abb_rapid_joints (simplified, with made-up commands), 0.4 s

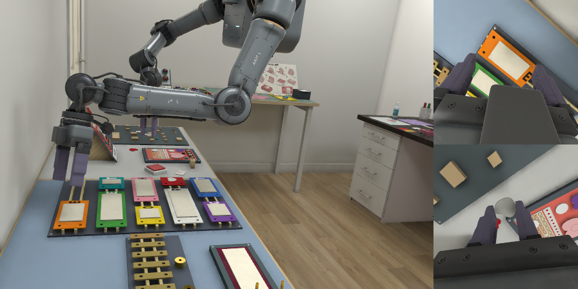R joints 58 46 -96 112 -69 -32 84, 327 -207 882, 0 0 -100, -92 39 0, 33. L joints 19 16 -6 80 1 -91 26, 567 390 927, 13 30 -95, 45 -87 -21, 94. Torso joints 637. Base. Camera 475 1273 1276, -27 -92 -27, -96 25 10
T_ROB_R: MoveAbsJ [57.7,46.3,-96.1,111.8,-69.3,-31.5,83.8], v10, fine, tool0;
T_ROB_R: g_MoveTo 32.7;
T_ROB_L: MoveAbsJ [19.4,16.4,-6.4,80.1,1.2,-91.2,26.3], v10, fine, tool0;
T_ROB_L: g_MoveTo 94.0;
Set_torso [636.8];
Set_base [0.0,0.0,0.0];

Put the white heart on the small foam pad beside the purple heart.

T_ROB_R: MoveAbsJ [55.8,37.9,-100.0,117.0,-72.7,-37.9,126.9], v300, fine, tool0;
T_ROB_R: g_MoveTo 28.1;
T_ROB_L: MoveAbsJ [19.5,16.3,-6.4,80.2,1.2,-91.3,26.3], v10, fine, tool0;
Set_base [-0.2,-0.2,0.0];
